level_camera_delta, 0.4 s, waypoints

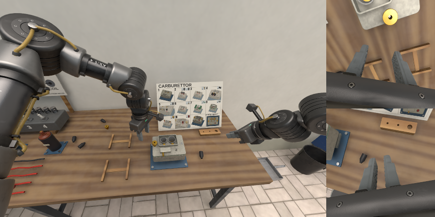R 304 438 351, -28 82 50, 87 0 49, 14. L -92 474 382, 0 100 0, -45 0 -89, 45. Base. Camera 1474, 0 63 77, 100 0 0

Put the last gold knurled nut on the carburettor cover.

R500500500 L437500537500436500500 B500500500
